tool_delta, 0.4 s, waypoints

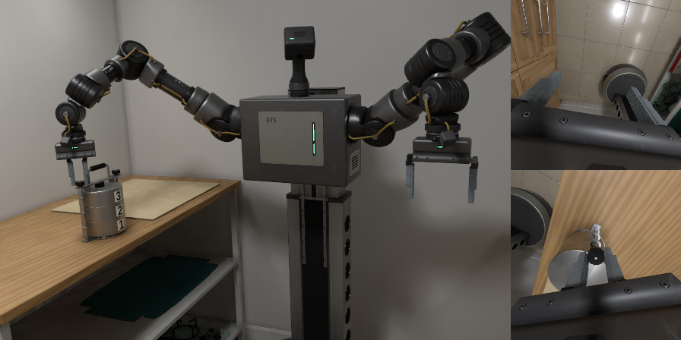R -554 321 1467, 0 100 1, -95 0 -30, 27. L 382 286 1013, 0 100 0, -89 0 45, 110. Base. Camera 1368, -1 21 98, 100 4 0

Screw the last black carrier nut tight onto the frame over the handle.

R500500501501500606483 L499500500 B500500499
